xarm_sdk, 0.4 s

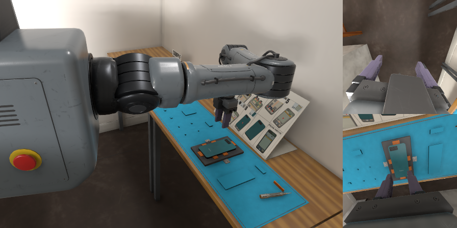R 363 -606 984, 0 0 -100, -97 -26 0, 40. L 463 -22 912, 0 0 -100, 0 -100 0, 94. Base. Camera -428 -226 1572, 82 -17 -55, -19 -98 3
right.set_servo_cartesian([362.7, -606.0, 984.4, -179.9, 0.0, -75.2])
right.set_gripper_position(362)
left.set_servo_cartesian([463.0, -22.0, 911.7, 180.0, 0.0, 0.0])
left.set_gripper_position(850)
base.move(0.0, 0.0, 0.0)

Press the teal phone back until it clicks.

right.set_servo_cartesian([358.8, -591.1, 984.6, -180.0, 0.1, -75.2])
right.set_gripper_position(724)
left.set_servo_cartesian([463.3, -22.1, 912.3, 180.0, 0.0, 0.0])
base.move(0.2, 0.0, 0.0)
